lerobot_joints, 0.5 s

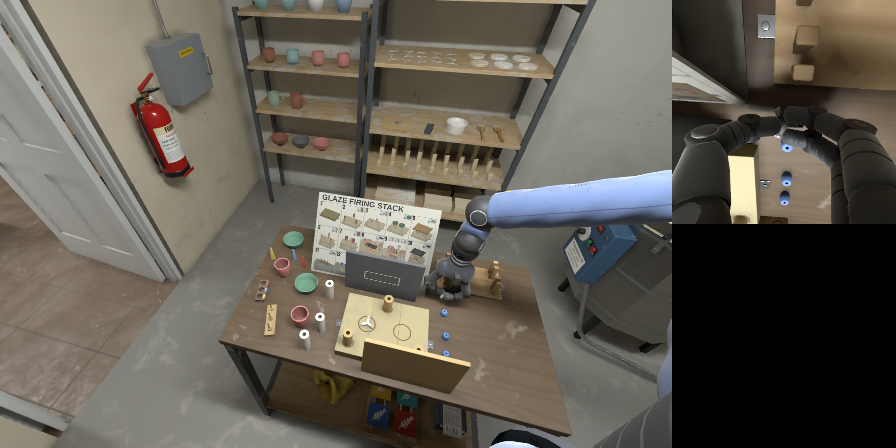R joints 84 67 -120 103 -54 -9 -117, 603 -523 39, 1 3 -100, -49 -87 -3, 1, tips 0 -15 159, 15 9 160, -15 9 160. Torso joints 905. Base. Camera 136 -31 905, 71 -18 -68, -25 -97 0
{"j1.pos": 84.1, "j2.pos": 67.0, "j3.pos": -120.4, "j4.pos": 103.3, "j5.pos": -53.8, "j6.pos": -9.4, "j7.pos": -117.1, "grip.pos": 1, "thumb_x.pos": 0.0, "thumb_y.pos": -14.7, "thumb_z.pos": 158.5, "index_x.pos": 15.2, "index_y.pos": 9.0, "index_z.pos": 160.2, "middle_x.pos": -15.2, "middle_y.pos": 9.0, "middle_z.pos": 159.9, "t1.pos": 904.5, "forward.pos": 0.0, "left.pos": 0.0, "turn_left.pos": 0.0}

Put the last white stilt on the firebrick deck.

{"j1.pos": 82.5, "j2.pos": 67.4, "j3.pos": -117.3, "j4.pos": 107.0, "j5.pos": -56.6, "j6.pos": -11.4, "j7.pos": -83.3, "grip.pos": 0, "thumb_x.pos": 0.0, "thumb_y.pos": -9.2, "thumb_z.pos": 155.5, "index_x.pos": 15.2, "index_y.pos": 3.5, "index_z.pos": 157.2, "middle_x.pos": -15.2, "middle_y.pos": 5.0, "middle_z.pos": 157.9, "t1.pos": 905.2, "forward.pos": 0.0, "left.pos": 0.0, "turn_left.pos": 0.0}
